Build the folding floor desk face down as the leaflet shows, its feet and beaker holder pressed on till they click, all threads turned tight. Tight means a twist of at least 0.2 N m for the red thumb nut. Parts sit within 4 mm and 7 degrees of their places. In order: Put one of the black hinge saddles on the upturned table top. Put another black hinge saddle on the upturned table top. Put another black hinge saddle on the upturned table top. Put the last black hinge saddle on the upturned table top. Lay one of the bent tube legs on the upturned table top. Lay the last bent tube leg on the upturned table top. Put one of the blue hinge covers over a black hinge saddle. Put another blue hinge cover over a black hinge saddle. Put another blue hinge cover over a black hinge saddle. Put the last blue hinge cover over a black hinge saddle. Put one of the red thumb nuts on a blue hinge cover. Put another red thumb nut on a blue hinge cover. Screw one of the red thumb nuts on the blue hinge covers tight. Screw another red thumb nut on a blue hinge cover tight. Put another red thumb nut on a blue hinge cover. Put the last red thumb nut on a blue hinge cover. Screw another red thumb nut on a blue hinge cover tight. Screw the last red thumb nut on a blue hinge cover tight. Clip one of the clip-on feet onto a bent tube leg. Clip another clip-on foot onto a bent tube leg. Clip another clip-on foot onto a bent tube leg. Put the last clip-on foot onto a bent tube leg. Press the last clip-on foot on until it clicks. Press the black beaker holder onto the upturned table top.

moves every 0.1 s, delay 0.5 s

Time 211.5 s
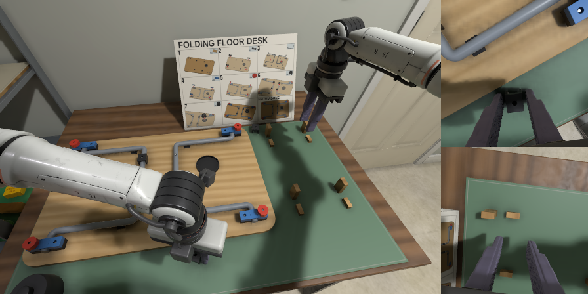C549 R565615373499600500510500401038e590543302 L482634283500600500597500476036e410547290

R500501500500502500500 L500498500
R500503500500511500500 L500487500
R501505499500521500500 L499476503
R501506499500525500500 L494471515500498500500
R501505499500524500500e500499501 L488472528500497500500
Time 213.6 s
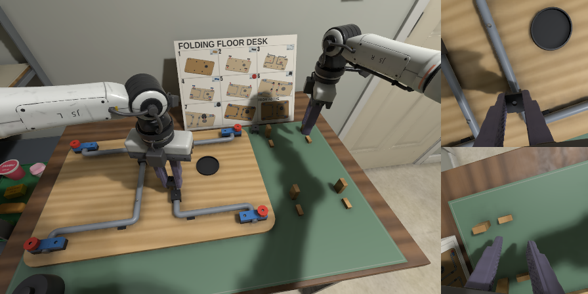C549 R565618372500600500471500404038e590544302 L465622324500600500600500491024e402540287

R497500501500500500500 L498501500500499499500 B509501554
B509501553
B508500544
B505500528
hold
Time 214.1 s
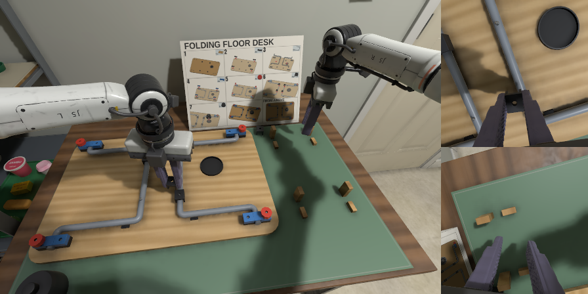C549 R565618373500600500471500404038e590544302 L465621324500600500600501491024e401540287

R503500499 L502499500500501501500
R502500499
L500500500
hold
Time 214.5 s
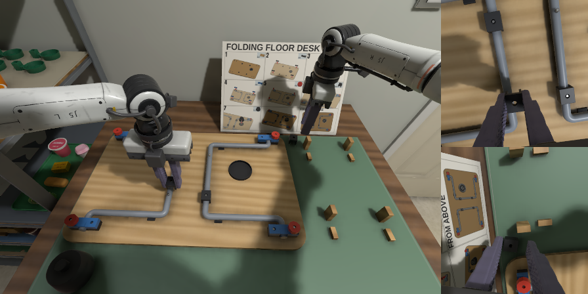C549 R565618372500600500471500404038e590544302 L465622324501600500600499492024e401540286

hold
hold
R500510500 L500502496
R499521500 L500504492
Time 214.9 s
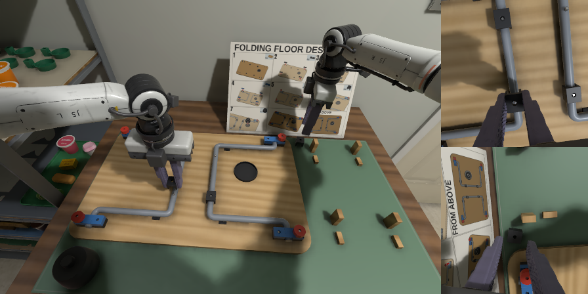C549 R565618372500600500471500404038e590544302 L465621324500600500600500491024e402540287

R499526499 L500505491
R499525500 L500505492
R500520500 L500507495
R500514500 L500510498
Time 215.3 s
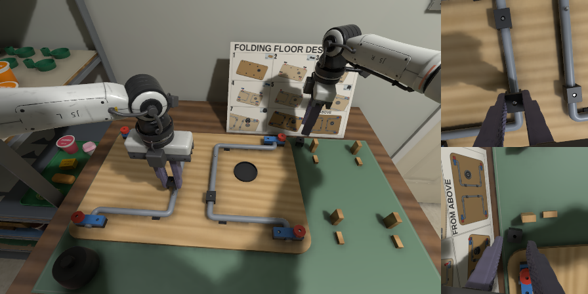C549 R565618372500600500471500404038e590544302 L465622324500600500600500491024e402540287

R500507500 L500510500
R500502500 L500510500
L500510500
R500500500 L500509500
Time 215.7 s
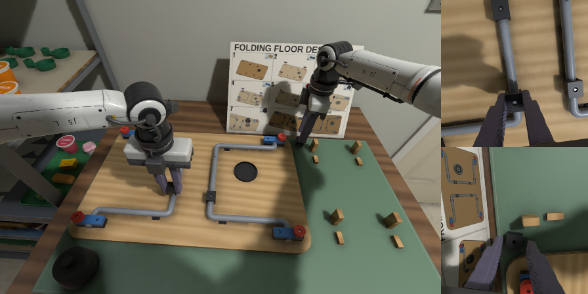C549 R565628372500600500471500404038e589549302 L465624320500600500600500491024e400541286

L500505500
hold
hold
L500503500
